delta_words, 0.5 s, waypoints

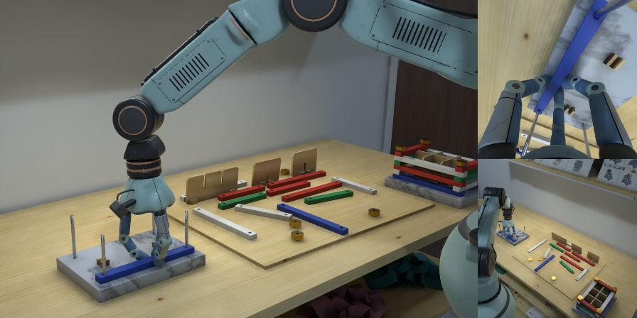R -147 476 999, 7 100 -6, -61 9 79, 17, tips 0 -20 147, 11 9 144, -11 10 145. Base. Camera 514, 0 28 96, 100 -1 0

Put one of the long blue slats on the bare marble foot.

R down 1 tipaway 0 open 17t500490499i512505501m489505501
